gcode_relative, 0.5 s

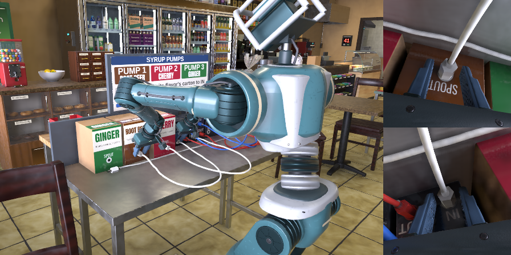R 660 -115 842, 57 10 -81, -2 99 10, 35. L 613 145 852, 57 -1 -82, 0 100 -2, 39. Base. Camera -461 844 1326, 70 -66 -27, -68 -73 2

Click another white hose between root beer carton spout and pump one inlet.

T1 G91 G1 X-28.7 Y-5.1 Z36.2 A-0.2 B0.2 C-2.3 S35.5
T2 G91 G1 X-20.2 Y8.7 Z30.4 A-0.7 B-0.7 C4.3 S39.4
